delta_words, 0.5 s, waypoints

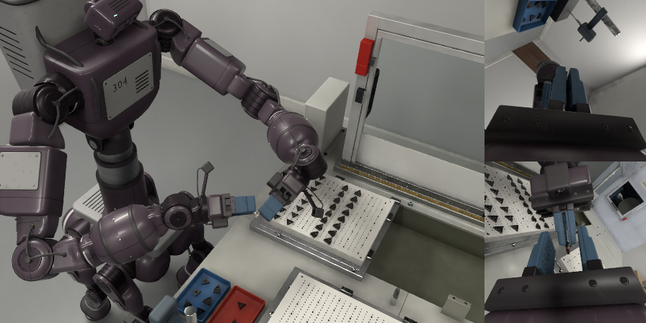R 20 850 808, 98 5 17, 14 -81 -57, 34. L 63 865 797, -66 36 -66, 14 -81 -57, 4. Camera 1022, 0 66 75, 100 0 0

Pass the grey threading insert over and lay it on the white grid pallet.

R left 30 near 5 tipaway 3 cw 2 tipleft 2 L right 40 away 5 tipaway 2 ccw 6 tipright 7 close 4
